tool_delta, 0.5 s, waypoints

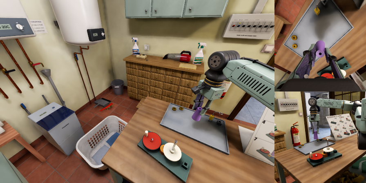R 315 366 378, 1 100 1, 21 1 -98, 28. Base. Camera 1354, 0 57 82, 100 0 0

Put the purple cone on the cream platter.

R339599424499499500496
